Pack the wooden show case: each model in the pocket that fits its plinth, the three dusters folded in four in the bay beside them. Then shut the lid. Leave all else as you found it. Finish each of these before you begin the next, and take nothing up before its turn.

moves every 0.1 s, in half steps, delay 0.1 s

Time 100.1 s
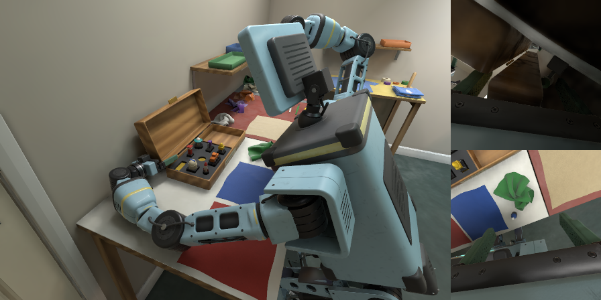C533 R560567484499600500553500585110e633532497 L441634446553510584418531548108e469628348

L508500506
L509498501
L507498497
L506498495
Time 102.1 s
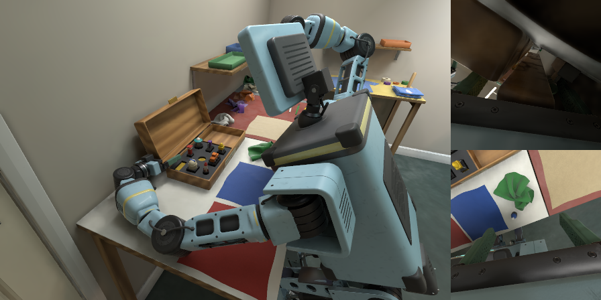C533 R560567484499600500553500585110e633532497 L444634445553510584418531548108e470629345

hold
L500500497
L499500494
L500500493
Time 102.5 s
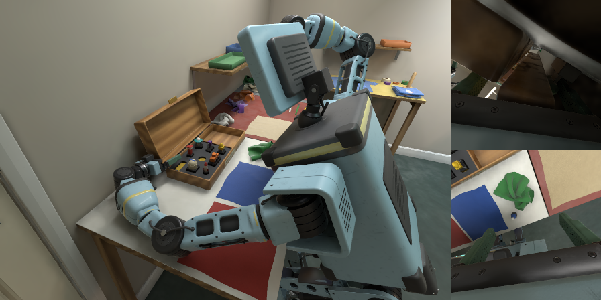C533 R560567484499600500553500585110e633532497 L444634445553510584418531548108e470629344

L499500492
L499500492
L497500490
L497500490
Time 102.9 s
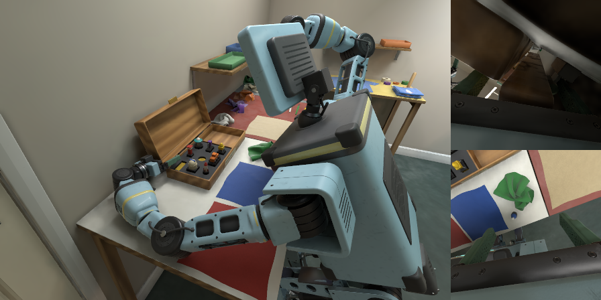C533 R560567484499600500553500585110e633532497 L444634444553510584418531548109e470629343

L495498489
L497498490
L497500490
L497500490
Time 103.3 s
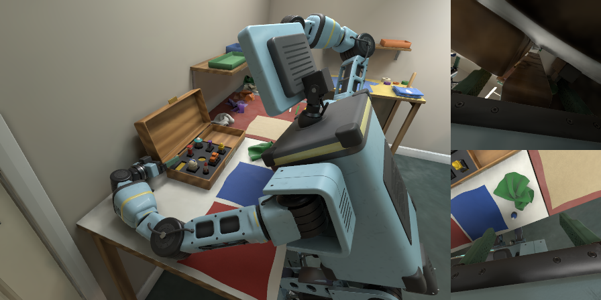C533 R560567484499600500553500585110e633532497 L443634442553510584418531548108e470629342

L497500490
L497500493
L499500494
hold
